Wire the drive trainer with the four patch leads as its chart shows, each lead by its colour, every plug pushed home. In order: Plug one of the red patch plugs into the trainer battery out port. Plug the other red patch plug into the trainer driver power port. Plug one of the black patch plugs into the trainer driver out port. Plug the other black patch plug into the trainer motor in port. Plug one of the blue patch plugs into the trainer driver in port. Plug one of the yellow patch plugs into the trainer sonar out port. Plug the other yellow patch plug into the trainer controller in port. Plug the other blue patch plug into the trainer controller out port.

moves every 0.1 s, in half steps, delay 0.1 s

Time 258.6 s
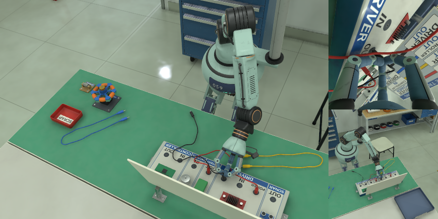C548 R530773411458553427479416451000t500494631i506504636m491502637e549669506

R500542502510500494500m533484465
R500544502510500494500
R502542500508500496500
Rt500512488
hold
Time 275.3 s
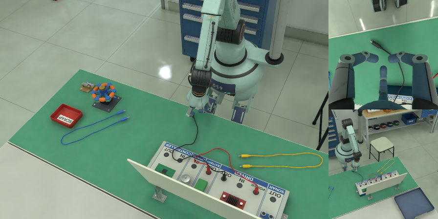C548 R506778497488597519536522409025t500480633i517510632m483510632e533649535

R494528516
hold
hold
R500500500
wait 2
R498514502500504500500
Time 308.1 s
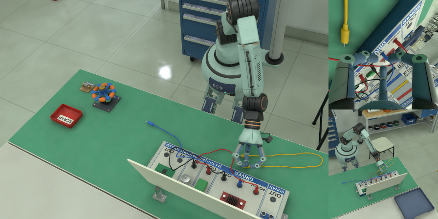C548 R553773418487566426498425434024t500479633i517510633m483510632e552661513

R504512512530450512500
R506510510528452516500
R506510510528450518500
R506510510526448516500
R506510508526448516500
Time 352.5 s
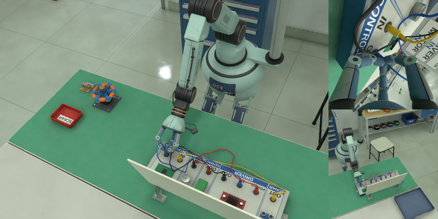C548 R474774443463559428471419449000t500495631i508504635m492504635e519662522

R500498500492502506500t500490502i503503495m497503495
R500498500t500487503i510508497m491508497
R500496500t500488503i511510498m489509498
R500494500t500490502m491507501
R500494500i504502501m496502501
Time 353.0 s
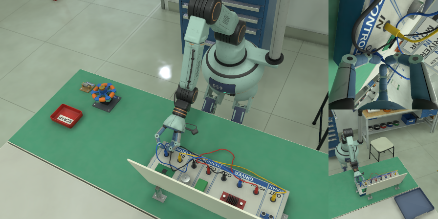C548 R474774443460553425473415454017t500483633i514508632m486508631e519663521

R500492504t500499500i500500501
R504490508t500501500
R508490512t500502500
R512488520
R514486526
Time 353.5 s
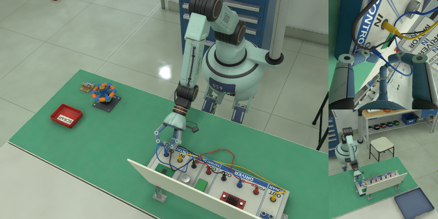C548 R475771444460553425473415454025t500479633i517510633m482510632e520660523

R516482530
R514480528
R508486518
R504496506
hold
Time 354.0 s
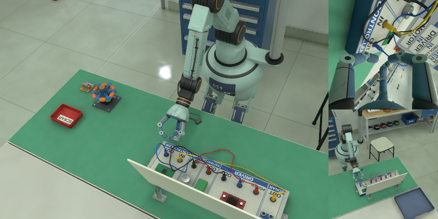C548 R478767451460553425474415454025t500480633i517510633m482510632e523655529

hold
R512490518t500494500i506503500m495503500
R528480536500498500500t500486502i516509507m485509507
R556470538506494498500t500481510i520511512m481511512
R582464530512488498500t500479513i517510512m484509512
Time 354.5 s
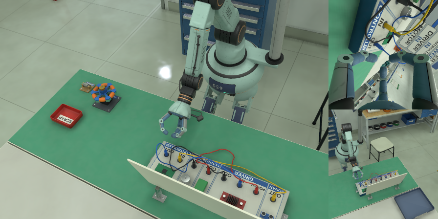C548 R481765455461553425474415454035t500475633i522513634m478513634e525653532

R602464512522480496500i511506508m489507508
R614464496532474496500i505503503
R618464484536470494500
R620466478536466490500
R618468474536464488500t500499500
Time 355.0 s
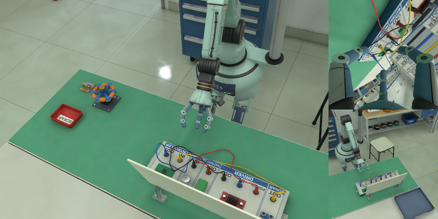C548 R509756458476570433483429432077t500454647i540523646m460524646e540642548

R616468474534464488500
R602472478524470490500
R584478482514476494500
R562484486506484496500
R542490490502492496500
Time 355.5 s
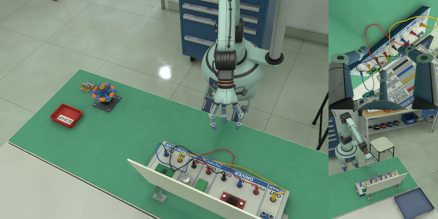C548 R536748454498586449500449414078t500453647i540523646m460524646e544640552

R522494494500496498500
hold
hold
hold
hold
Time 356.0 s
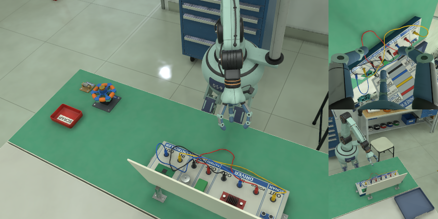C548 R542747452501586450503450414078t500453647i540523646m460524646e544640552

hold
hold
hold
hold
hold
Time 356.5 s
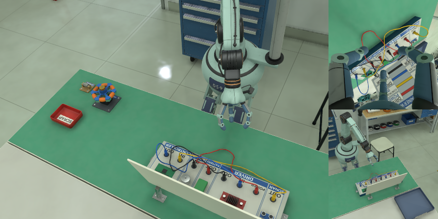C548 R542747452501586450503450414078t500453647i540523646m460524646e544640552

hold
hold
hold
hold
hold
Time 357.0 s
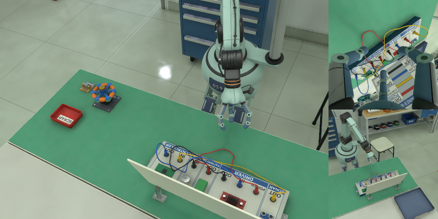C548 R542747452501586450503450414078t500453647i540523646m460524646e544640552

done
